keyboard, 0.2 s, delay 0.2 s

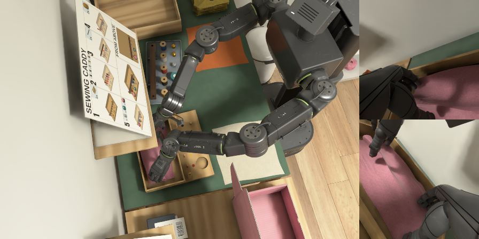R -166 1437 496, -3 100 -2, -86 -4 -50, 60, tips 13 3 105, 17 75 106, 3 75 105, -11 76 102, -23 77 91. L -148 1423 322, -2 100 -3, 63 3 78, 56, tips 12 -5 105, 18 -73 105, 3 -73 105, -10 -74 102, -23 -76 91. Base. Camera 1458, -4 93 36, 100 4 0

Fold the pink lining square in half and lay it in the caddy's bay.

R> x1
